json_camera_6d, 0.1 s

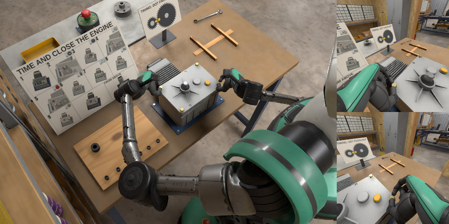R 195 -109 1126, -53 22 82, 39 -80 46, 2, tips 19 35 107, 19 58 108, 7 45 63, -10 43 56, -22 42 51. L -30 -92 1118, 56 34 76, 15 85 -50, 2, tips 17 -35 106, 18 -58 108, 7 -45 63, -10 -42 56, -22 -42 51. Base. Camera 1926, 0 -50 -87
{"right": {"position": [0.195, -0.109, 1.126], "rotation": [-0.754, -0.562, -0.339, 0.386, -0.797, 0.464], "gripper": 0.002, "thumb": [0.019, 0.035, 0.107], "index": [0.019, 0.058, 0.108], "middle": [0.007, 0.045, 0.063], "ring": [-0.010, 0.043, 0.056], "little": [-0.022, 0.042, 0.051]}, "left": {"position": [-0.030, -0.092, 1.118], "rotation": [0.818, -0.390, -0.423, 0.149, 0.854, -0.499], "gripper": 0.002, "thumb": [0.017, -0.035, 0.106], "index": [0.018, -0.058, 0.108], "middle": [0.007, -0.045, 0.063], "ring": [-0.010, -0.042, 0.056], "little": [-0.022, -0.042, 0.051]}, "base": [0.000, 0.000, 0.000]}

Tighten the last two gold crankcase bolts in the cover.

{"right": {"position": [0.194, -0.108, 1.128], "rotation": [-0.629, -0.741, -0.234, 0.639, -0.664, 0.388], "gripper": 0.000, "thumb": [0.020, 0.053, 0.095], "index": [0.022, 0.039, 0.096], "middle": [0.007, 0.045, 0.063], "ring": [-0.011, 0.043, 0.056], "little": [-0.021, 0.041, 0.052]}, "left": {"position": [-0.027, -0.090, 1.120], "rotation": [0.811, -0.165, -0.562, -0.172, 0.850, -0.498], "gripper": 0.000, "thumb": [0.020, -0.053, 0.095], "index": [0.022, -0.039, 0.096], "middle": [0.007, -0.045, 0.063], "ring": [-0.011, -0.042, 0.056], "little": [-0.021, -0.042, 0.051]}, "base": [0.000, 0.000, 0.000]}
